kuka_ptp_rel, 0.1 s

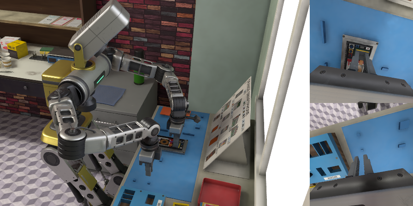R joints 101 59 -108 113 -88 80 -127, 403 -252 73, 1 0 -100, -1 100 0, 14. L joints 76 12 -83 81 76 -91 68, 461 2 30, 1 0 -100, 0 -100 0, 16. Torso joints 352. Base. Camera 658 -1200 994, -21 82 -53, 97 26 2

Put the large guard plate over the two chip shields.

R: PTP_REL {A1 0.05, A2 0.03, A3 0.01, A4 0.09, A5 0.00, A6 0.03, A7 0.06}
L: PTP_REL {A1 0.50, A2 -0.03, A3 0.38, A4 0.17, A5 0.37, A6 -0.58, A7 0.10}
